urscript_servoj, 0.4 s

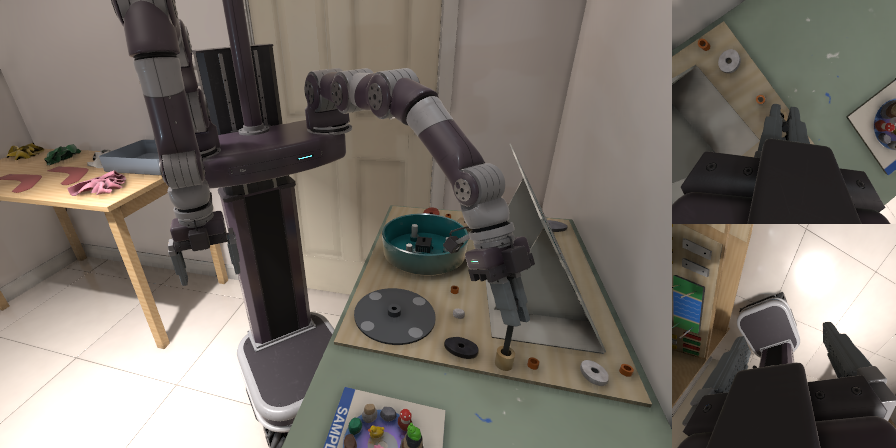R joints 10 22 33 116 0 9 0, 346 -237 935, 0 0 -100, -17 -98 0, 94. L joints 0 85 -11 49 1 27 -1, 741 184 925, 50 -1 -87, -2 -100 0, 11. Torso joints 788. Base. Camera 1044 -270 1367, -80 37 -47, 45 89 -6
servoj([0.1686, 0.3870, 0.5726, 2.0181, -0.0002, 0.1636, 0.0063]) # right
rq_move(0) # right
servoj([-0.0048, 1.4795, -0.1977, 0.8603, 0.0133, 0.4729, -0.0212]) # left
rq_move(226) # left
set_torso([0.788])
set_base([0.000, 0.000, 0.0000])

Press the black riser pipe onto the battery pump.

servoj([-0.0039, 1.3898, -0.1990, 0.9273, 0.0153, 0.4995, -0.0233]) # left
rq_move(254) # left
set_base([0.000, 0.000, 0.0003])
